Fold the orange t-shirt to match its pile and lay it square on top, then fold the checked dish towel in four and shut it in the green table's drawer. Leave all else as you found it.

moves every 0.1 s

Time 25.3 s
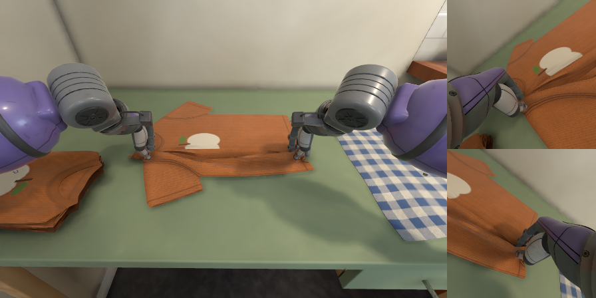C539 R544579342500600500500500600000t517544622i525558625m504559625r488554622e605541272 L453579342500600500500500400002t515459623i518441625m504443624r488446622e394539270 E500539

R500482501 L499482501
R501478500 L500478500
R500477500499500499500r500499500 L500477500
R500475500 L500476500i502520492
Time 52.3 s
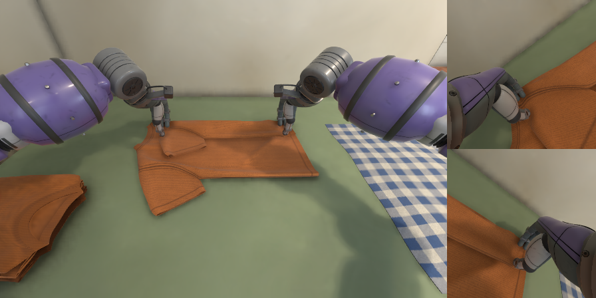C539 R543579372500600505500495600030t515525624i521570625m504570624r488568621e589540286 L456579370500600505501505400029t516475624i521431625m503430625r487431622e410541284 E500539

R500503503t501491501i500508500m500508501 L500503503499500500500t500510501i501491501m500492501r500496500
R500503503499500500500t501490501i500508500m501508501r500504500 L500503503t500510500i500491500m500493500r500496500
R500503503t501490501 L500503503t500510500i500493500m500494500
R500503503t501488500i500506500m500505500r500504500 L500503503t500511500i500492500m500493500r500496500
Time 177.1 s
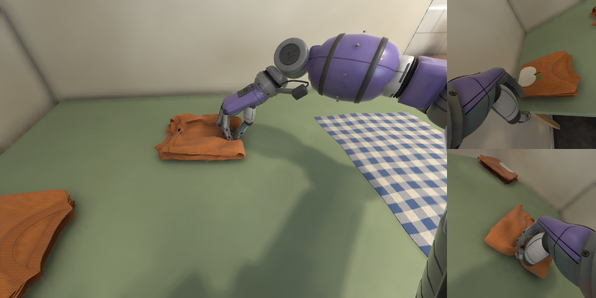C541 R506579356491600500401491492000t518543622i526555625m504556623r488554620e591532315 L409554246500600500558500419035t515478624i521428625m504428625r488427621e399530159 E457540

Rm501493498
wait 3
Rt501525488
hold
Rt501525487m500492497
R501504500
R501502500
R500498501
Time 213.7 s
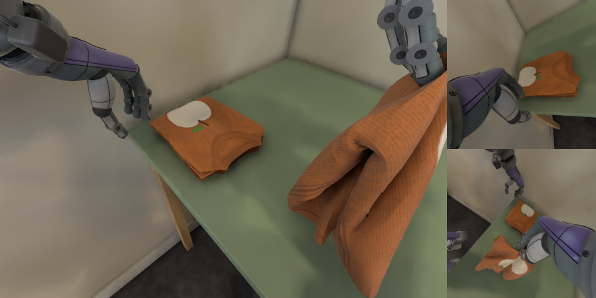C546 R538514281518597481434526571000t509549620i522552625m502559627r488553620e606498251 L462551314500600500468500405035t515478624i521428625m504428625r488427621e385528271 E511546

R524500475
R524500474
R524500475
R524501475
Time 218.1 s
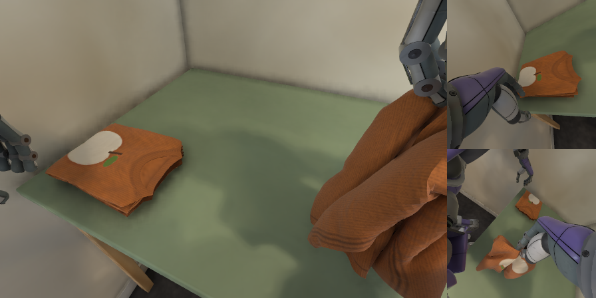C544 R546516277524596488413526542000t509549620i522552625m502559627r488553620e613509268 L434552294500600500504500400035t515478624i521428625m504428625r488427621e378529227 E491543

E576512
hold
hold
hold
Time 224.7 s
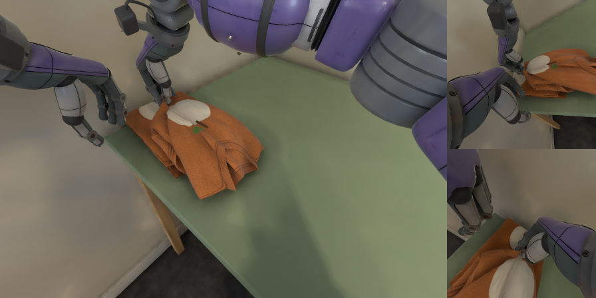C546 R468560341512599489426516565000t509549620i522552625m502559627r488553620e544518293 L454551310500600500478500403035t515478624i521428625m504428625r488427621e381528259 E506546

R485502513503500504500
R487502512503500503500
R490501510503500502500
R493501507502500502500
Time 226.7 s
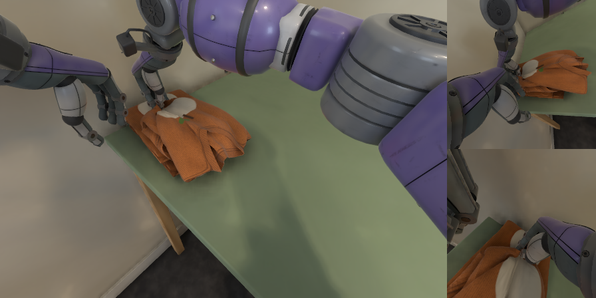C546 R462566347507600493425510566000t509549620i522552625m502559627r488553620e538523293 L454551310500600500478500403035t515478624i521428625m504428625r488427621e381528259 E506546

hold
R500502500
hold
hold
hold
R500502500
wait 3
R502502498
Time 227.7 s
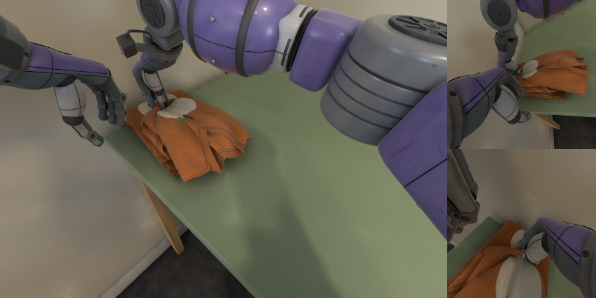C546 R462566346508599493425510566000t509549620i522552625m502559627r488553620e538523293 L454551310500600500478500403035t515478624i521428625m504428625r488427621e381528259 E506546

R503502497
R504502496
R504502496
R504502496
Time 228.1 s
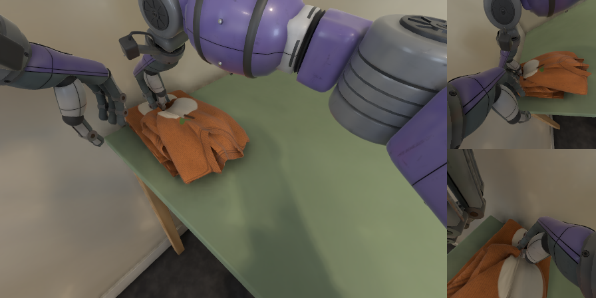C546 R463566345507600494425510565000t509549620i522552625m502559627r488553620e541523293 L454551310500600500478500403035t515478624i521428625m504428625r488427621e381528259 E506546

R504502497
R505502497
R505502496
R504502496
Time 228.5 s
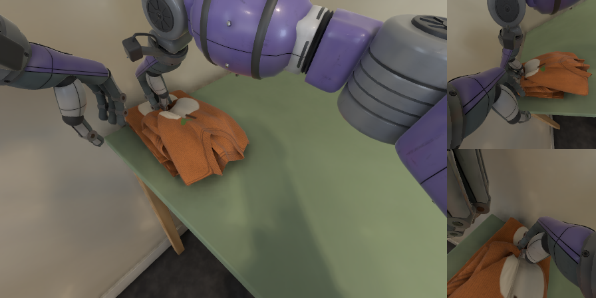C546 R465566344507600494425510565000t509549620i522552625m502559627r488553620e543523293 L454551310500600500478500403035t515478624i521428625m504428625r488427621e381528259 E506546

R504502497
R504502497
R505502496
R505502496
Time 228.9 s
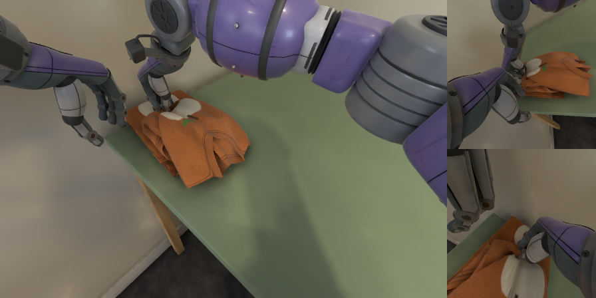C546 R466567342507600494425510565000t509549620i522552625m502559627r488553620e546523293 L454551310500600500478500403035t515478624i521428625m504428625r488427621e381528259 E506546

R504502496
hold
R501503499
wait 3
R501501500
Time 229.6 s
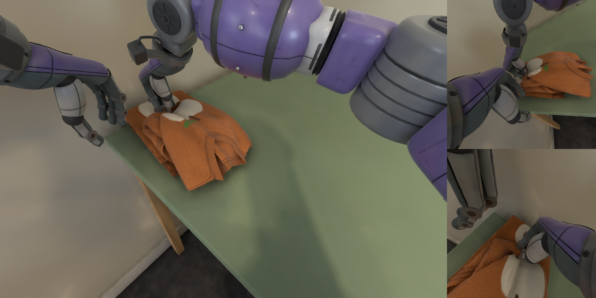C546 R467567342507600494425510565000t509549620i522552625m502559627r488553620e547523294 L454551310500600500478500403035t515478624i521428625m504428625r488427621e381528259 E506546

R501497500
R501491500499500499500
R501483500498500498500
R500477499498500498500e492480498
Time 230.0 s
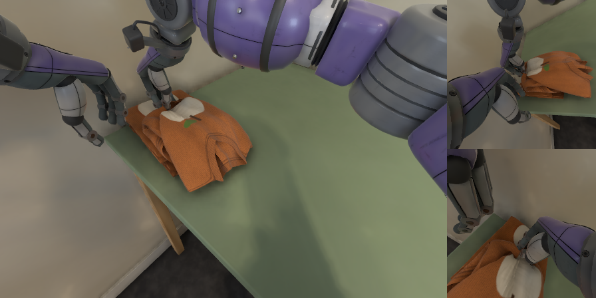C546 R467563342509599492425512565000t509549620i522552625m502559627r488553620e546521293 L454551310500600500478500403035t515478624i521428625m504428625r488427621e381528259 E506546

R501472499498500498500e492475497
R502470499498500497500e490475496
R502470499498500497500
R502469499498501497500
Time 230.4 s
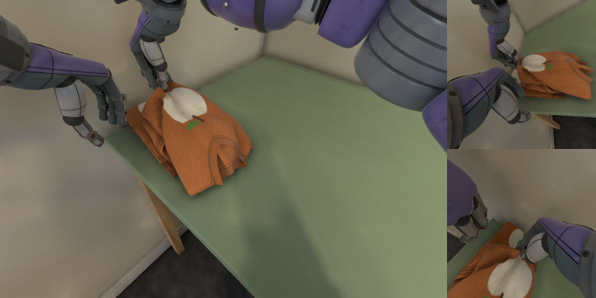C546 R468550341513599489426517565000t509549620i522552625m502559627r488553620e542512292 L454551310500600500478500403035t515478624i521428625m504428625r488427621e382528259 E506546

R504470498497500497500
R505470496497500497500
R508470494497500497500e494478493
R509471492498500497500e498476492
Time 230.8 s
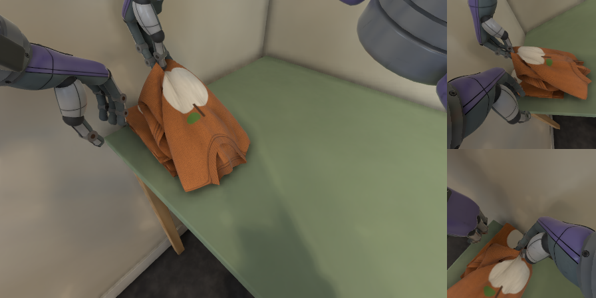C546 R471537339517597485427523564000t509549620i522552625m502559627r488553620e539505289 L454551310500600500478500403035t515478624i521428625m504428625r488427621e381528259 E506546

R511470491498500498500e501479493
R511472490498500498500e502484494
R513475490e507486495
R514477488499500499500e512487495
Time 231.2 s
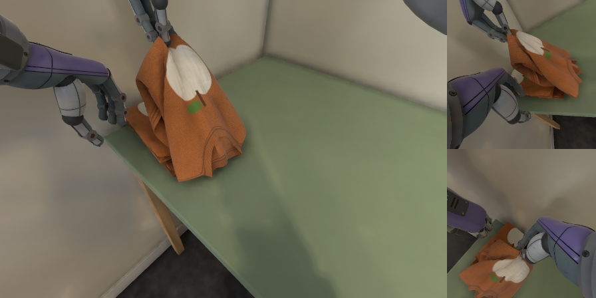C546 R476526335519597483427526564000t509549620i522552625m502559627r488553620e540497287 L454551310500600500478500403035t515478624i521428625m504428625r488427621e382528259 E506546

R516478487e516489496
R517478486e517492497
R519479484
R521481483
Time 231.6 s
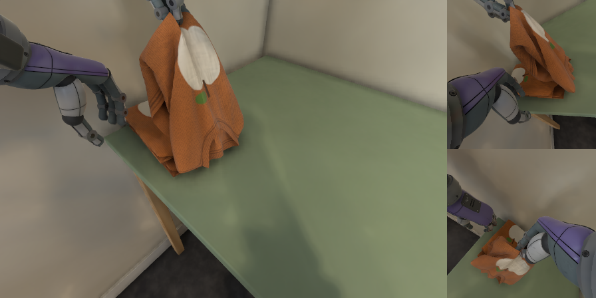C546 R483518328519597483428526564000t509549620i522552625m502559627r488553620e548493285 L454551310500600500478500403035t515478624i521428625m504428625r488427621e382528259 E506546

R522484482
R522487481 Lm500499500
R522493481 L501500502500499500500
R523497482 L502501505500498500500t500503500i500497500m500498500r500497500
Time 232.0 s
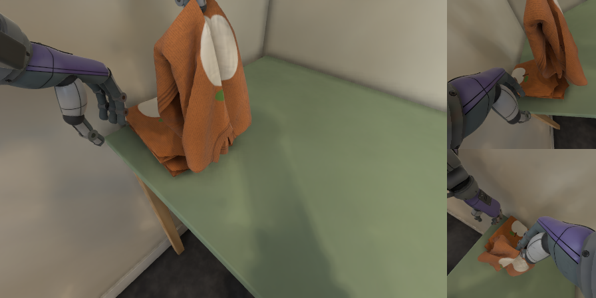C546 R493513321519597483428526564000t509549620i522552625m502559627r488553620e559491283 L454551310500600500478500402036t515478624i521428625m504427625r488427621e382528260 E506546

R524500482e529499493 L505502512500496500500m500498500
R524501481 L507503519500493500500m500498500
R525501480 L510503525500490500500t500504500i500496500m500496500r500496500
R524501480 L511504528500489500500t501502500i500498500m500498500r500498500
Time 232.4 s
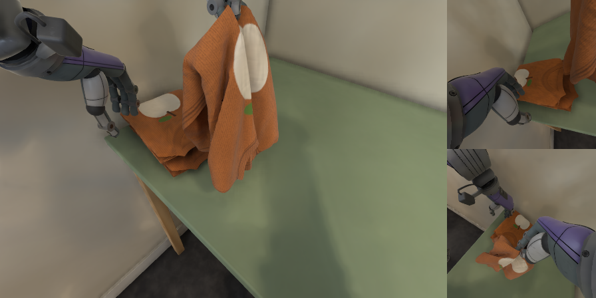C546 R503514313519597483428526564000t509549620i522552625m502559627r488553620e572492280 L457553318500600500489500401044t514482624i521424625m504424625r488423621e386529267 E506546

R524500480 L512505529500489500500t501505500i500495500m500495500r500495500
R523500480 L512506528500490500500t500502500i500498500m500498500r500498500
R523501480 L512507526500490501500t500506500i500495500m500495500r500495500
R521501480e523502487 L512508524501491501500t500502500i500498500m500498500r500498500
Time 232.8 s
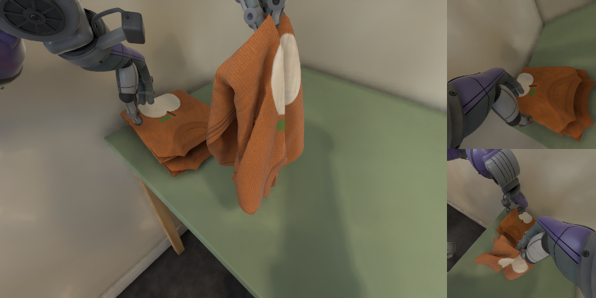C546 R512514305519597483427526564000t509549620i522552625m502559627r488553620e582494276 L462555330500600499504499400053t515487624i521419625m504419625r488418621e395531278 E506546

R522501480e523501485 L513511524501491500500t500506500i500495500m500494500r500495500
R521501481 L513513524501491500500t500502500i500498500m500498500r500498500
R519501482 L512514523500491500500t500505500i500495500m500495500r500495500
R517501484 L511513520500492500500t500502500i500498500m500498500r500498500
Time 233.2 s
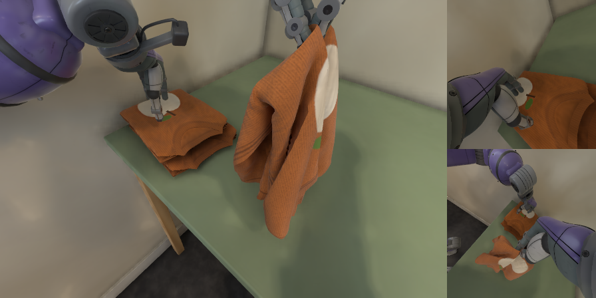C546 R521514297520597483428526564000t509549620i522552625m502559627r488553620e591495270 L467560339500600499516499401062t515491624i521415626m504414625r488414621e403533286 E506546

R513501488 L509511516500494500500t500504500i500496500m500496500r500496500
R509500492 L507508511501496500500m500498500
R504500495 L503505506501497500500
R501500498 L501502502
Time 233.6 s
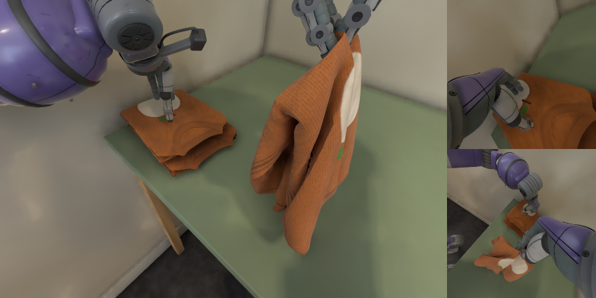C546 R524514294520597483427526564000t509549620i522552625m502559627r488553620e595496268 L469563344500600500522500402067t515494624i521412626m504412625r488411621e408535289 E506546

R500500500
hold
hold
hold
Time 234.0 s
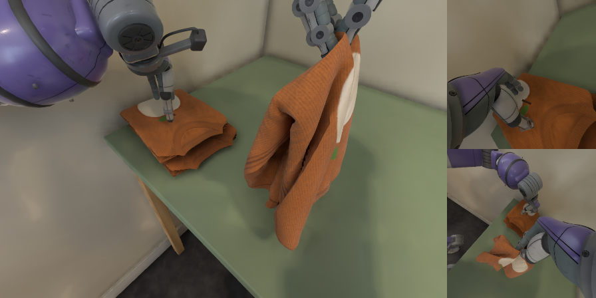C546 R524514294520596483428526564000t509549620i522552625m502559627r488553620e596496268 L469563344500600500522500402067t515494624i521412626m504412625r488411621e408535289 E506546

hold
hold
hold
hold
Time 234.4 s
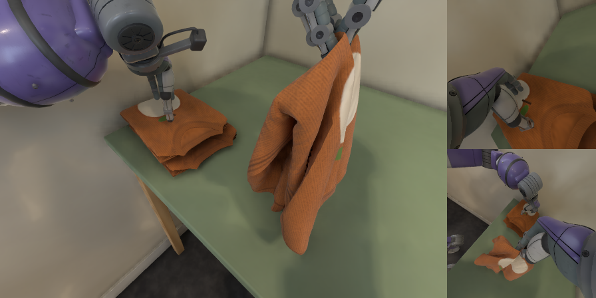C546 R524514294520596482428526564000t509549620i522552625m502559627r488553620e596496268 L469563344500600500522500402067t515494624i521412626m504412625r488411621e408535289 E506546

hold
hold
hold
hold
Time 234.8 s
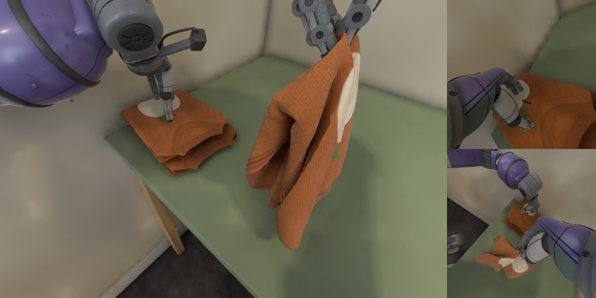C546 R524514294520596482428526564000t509549620i522552625m502559627r488553620e595496268 L469563344500600500522500402067t515494624i521412626m504412625r488411621e408535289 E506546

hold
hold
hold
hold
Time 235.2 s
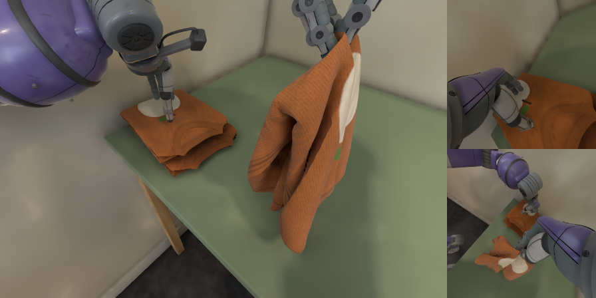C546 R524514294520596482428526564000t509549620i522552625m502559627r488553620e595496268 L469563344500600500522500402067t515494624i521412626m504412625r488411621e408535289 E506546

hold
hold
hold
hold
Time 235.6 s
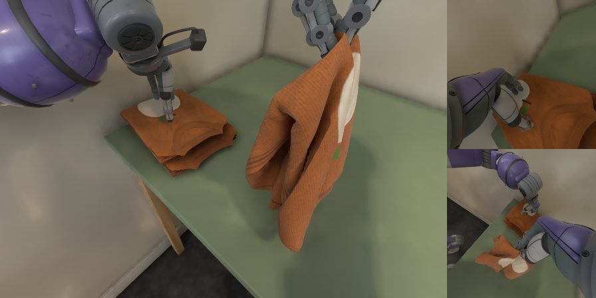C546 R524514294520596483428526564000t509549620i522552625m502559627r488553620e595496268 L469563344500600500522500402067t515494624i521412626m504412625r488411621e408535289 E506546

hold
hold
hold
hold
L500503500
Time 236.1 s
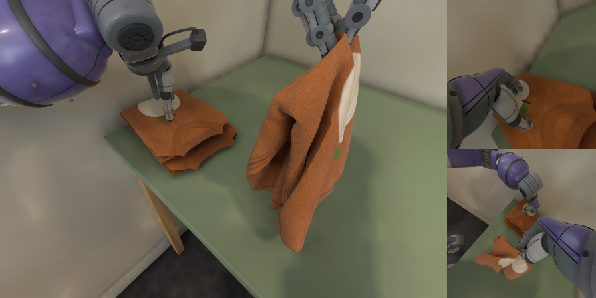C546 R524514294520596482428526564000t509549620i522552625m502559627r488553620e595496268 L469563344500600500522500402067t515494624i521412626m504412625r488411621e408535289 E506546

L500508500
L500513500
L500514500
L500512500
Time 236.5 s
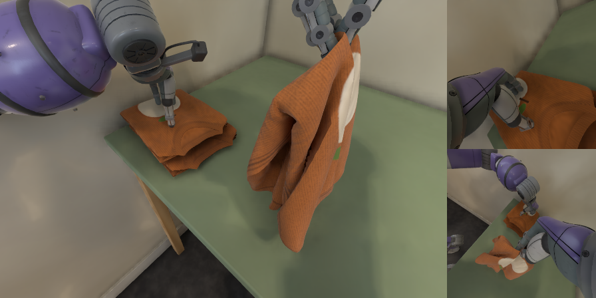C546 R524514294520597483428526564000t509549620i522552625m502559627r488553620e595496268 L469567344500600501522501402067t515494624i521412626m504412625r488411621e408537289 E506546

hold
L500505500
L500502500
hold
L500503500
L500504500m500499500
L500505500
Lm500499501
Lm500499501
hold
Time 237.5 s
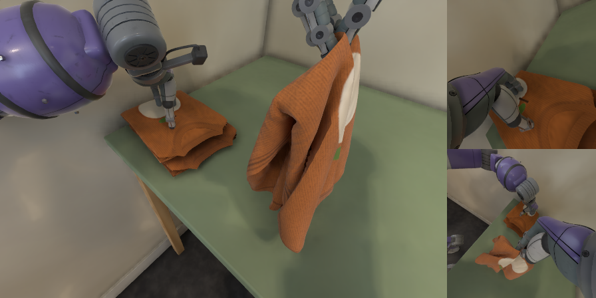C546 R524514294520597483428526564000t509549620i522552625m502559627r488553620e595496268 L469568344500600501522501402068t515495624i521412626m504412625r488411621e407537289 E506546

Lt501499500
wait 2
L501504499
L502504497498500500500
L503505496498499500500
L504505496
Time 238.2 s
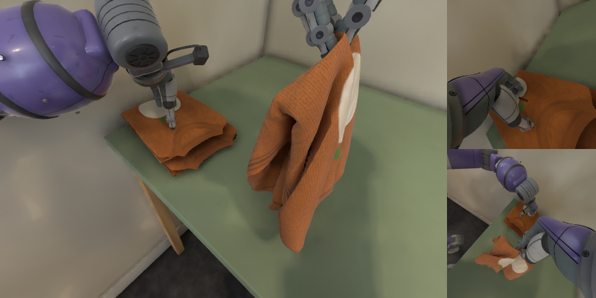C546 R524514294520596483428526564000t509549620i522552625m502559627r488553620e596496268 L470568343500600500523500403069t515494624i521412626m503409625r488411621e408537289 E506546

L505505496499499500500
L506505495m501503501
L506505495498499500500t500501500m501504501
L505505495m501505501
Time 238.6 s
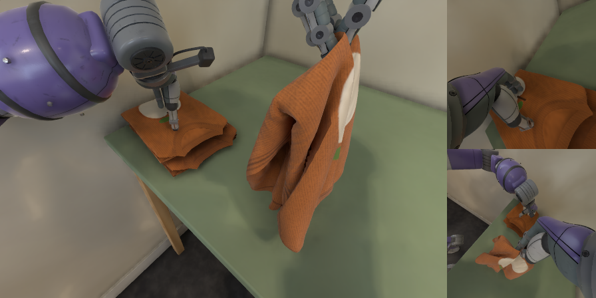C546 R524514294520596483428526564000t509549620i522552625m502559627r488553620e596496268 L471568342499600501525501403069t515494624i521412626m503408625r488411621e409537290 E506546

L505505495498499499500m502506501
L505505495498499499500m502507500
L505505495m502508500
L505505495498499500500m501508500
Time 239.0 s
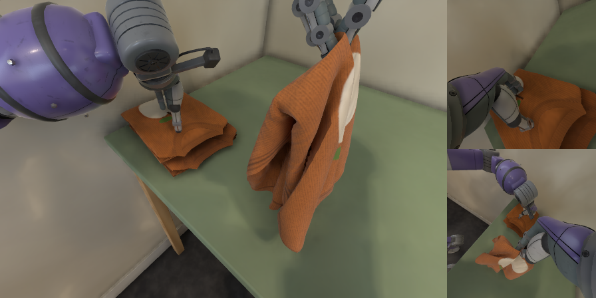C546 R524514294520596483428526564000t509549620i522552625m502559627r488553620e595496268 L473568340500600501526501403069t515494624i521412626m505410625r488411621e410538290 E506546

L505505495m500507500
L505505495m500507500
L504505496498499500500
Lm500504501
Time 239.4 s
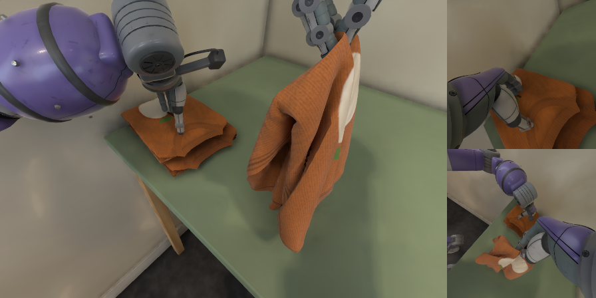C546 R524514294520596483428526564000t509549620i522552625m502559627r488553620e596496268 L475568339500600500528500404067t515494624i521411625m505414625r488411621e412538291 E506546

Li500501500m500503501
Li500502500m499502501
Li500501500
L500503499498499499500t500502500i500499500m500500501r500499500
L500501500498498499500m500499501
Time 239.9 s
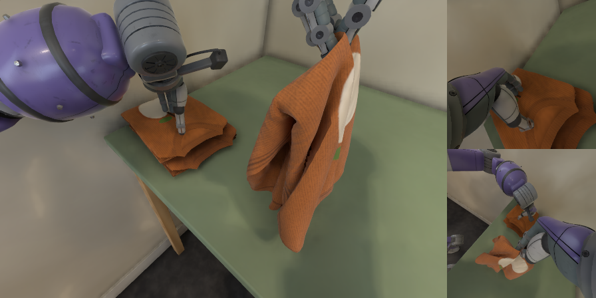C546 R524514294520596483428526564000t509549620i522552625m502559627r488553620e595496268 L475568339500600500528500404067t515495624i521412625m504414625r488411621e412538291 E506546

L499498501497495499500t500503500i500497500m500497501r500497500
L499494502496493499500m500496501r500498500e506491504
L499491503496491498500t500504500i500496500m499493500r500496500e505486504
L498491503497490498500e503483503
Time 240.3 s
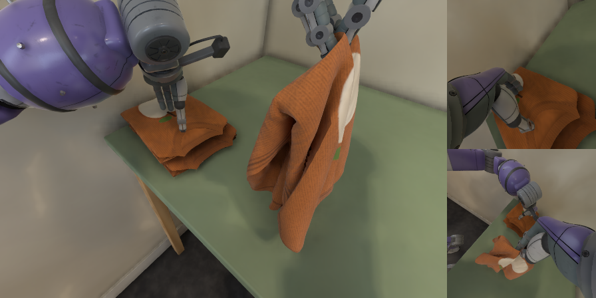C546 R524514294520596483428526564000t509549620i522552625m502559627r488553620e596496268 L475566339502600496537496407074t515498624i521408625m504409626r488408621e414535293 E506546

L497493503498490498500t500504500i500496500m500495499r500496500e502483502
L497496504498489499500r500497500e503484502
L497498504498489499500t500504500i500495500m500495500r500495500e504485502
L498499504498489499500e504485502
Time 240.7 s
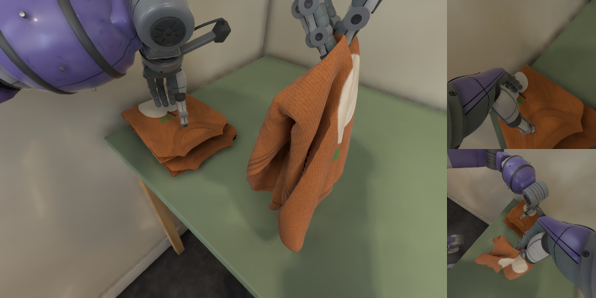C546 R524515294520596483428526564000t509549620i522552625m502559627r488553620e596496268 L473564341504600493550492414084t515503624i521403626m504404625r487403622e415529294 E506546

L497498504498490498500t500504500i500496500m500496500r500496500e503484501
L497498504498490499500t501503500m500497500r500497500e503486501
L496498504499490499500t501505500i500496500m500495500r500496500e502486500
L496500504499489499500e504488501
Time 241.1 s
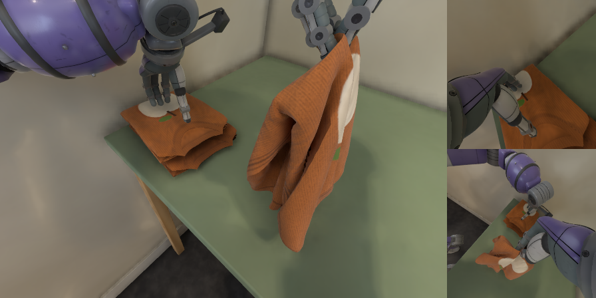C546 R524515294520596482428526564000t509549620i522552625m502559627r488553620e596496268 L472563342507599492562489422095t515508624i521398625m504399626r487398622e417522294 E506546

L496499504499490499500t500503499i500497499m500496500r500496500e503488500
L496500504499491499500e505489501
L497499504499492500500t500502499i500498499m500498499r500497500e503491500
L498501503499494500500m500499500e504494501
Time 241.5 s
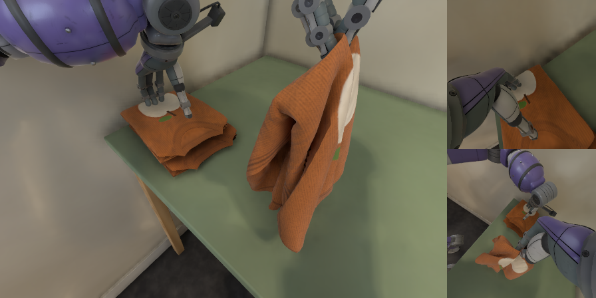C546 R524515294520596483428526564000t509549620i522552625m502559627r488553620e596496268 L471563344510599491572487432096t515511623i521395624m504395625r487394622e418518294 E506546

L499500502
L499500500500499500500t500501500
L499500500
hold
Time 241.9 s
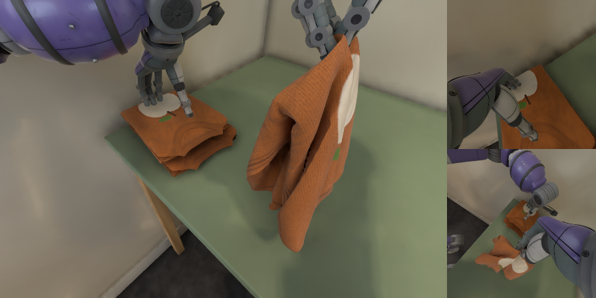C546 R524515294520596483428526564000t509549620i522552625m502559627r488553620e596496268 L470563344510599491574487434096t515513623i521395624m504394626r487393622e419517294 E506546

hold
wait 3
Lt500501499i500497499m500499499
Lt500508497i500490496m500494497r500497499
Lt499516492i500482490m500489493r500492495
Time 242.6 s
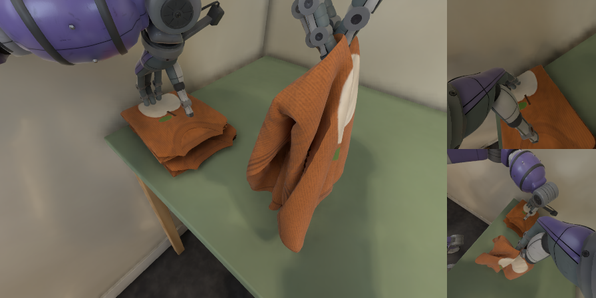C546 R524515294520596482428526564000t509549620i522552625m502559627r488553620e596496268 L470563344510599491574487434096t515517621i522387621m504390623r487391621e419517294 E506546

Lt500520487i499482487m500482487r500482488
Lt500515488i500487488m500482487r500481486
Lt498509491i500492492m500487490
Lt500505494r500493494
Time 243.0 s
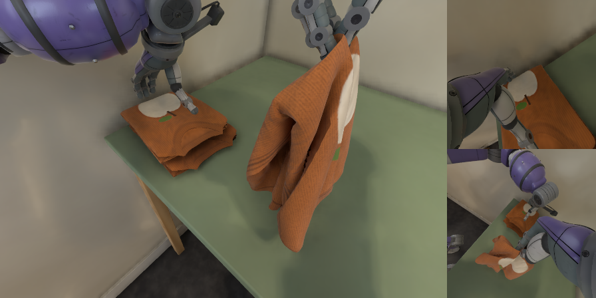C546 R524515294520596483428526564000t509549620i522552625m502559627r488553620e596496268 L470563344510599491574487434096t514536608i521371608m504370609r487371607e419517294 E506546

hold
hold
hold
L498500501e500493499
L497501503e499492498
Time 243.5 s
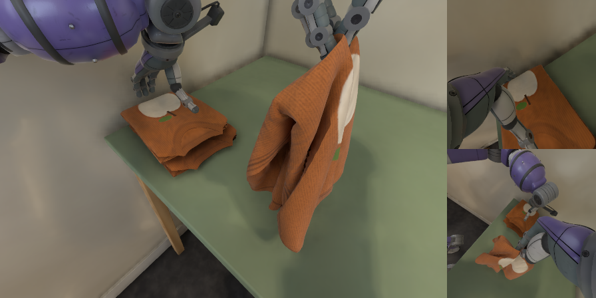C546 R524515294520596482428526564000t509549620i522552625m502559627r488553620e596496268 L470563344510599491574487434096t515537606i521370607m504369608r487369605e419516294 E506546

L496501504500499500500e499492498
L496501504
L496501504
L496502504
